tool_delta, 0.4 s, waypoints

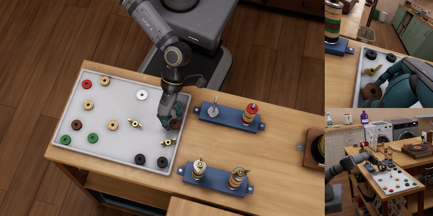R 11 1073 423, 27 93 -25, -67 0 -74, 17, tips 13 18 104, 13 59 105, 6 36 57. Base. Camera 1107, -2 92 40, 100 2 0

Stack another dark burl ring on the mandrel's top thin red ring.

R567457443506500485485t501505499i500496499m500500499 B500500500
